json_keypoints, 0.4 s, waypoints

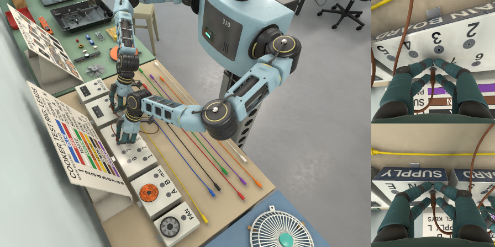R 488 -168 73, 40 6 -92, -8 100 3, 3, tips 19 -10 130, 19 9 130, -19 13 131, -19 -12 131. L 540 -3 72, 39 -10 -92, 23 97 -1, 1, tips 19 10 130, 19 -8 130, -19 -12 131, -19 12 131. Base. Camera 664 572 912, -36 -48 -80, -83 55 4
{"right": {"points": [440.4, -175.1, 182.6, 489.0, -179.2, 72.4, 487.3, -156.8, 73.1], "thumb": [18.6, -10.0, 130.4], "index": [18.6, 8.7, 130.2], "middle": [-18.6, 12.8, 131.0], "ring": [-18.6, -12.0, 130.8]}, "left": {"points": [493.7, 8.6, 182.3, 542.8, 7.2, 72.3, 538.0, -13.4, 72.4], "thumb": [18.6, 9.8, 130.3], "index": [18.6, -7.5, 130.4], "middle": [-18.6, -12.3, 130.7], "ring": [-18.6, 12.0, 130.8]}, "base": [0.0, 0.0, 0.000]}

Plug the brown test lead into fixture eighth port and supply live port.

{"right": {"points": [440.6, -176.6, 182.2, 489.9, -188.2, 71.7, 486.9, -149.5, 73.1], "thumb": [18.6, -18.1, 131.3], "index": [18.6, 16.7, 130.9], "middle": [-18.6, 16.8, 131.0], "ring": [-18.6, -16.8, 130.8]}, "left": {"points": [494.2, 8.7, 181.7, 545.5, 17.5, 71.5, 535.9, -23.4, 71.8], "thumb": [18.5, 18.6, 131.0], "index": [18.6, -19.5, 130.9], "middle": [-18.6, -17.2, 131.0], "ring": [-18.6, 17.0, 131.2]}, "base": [0.2, 0.3, 0.000]}
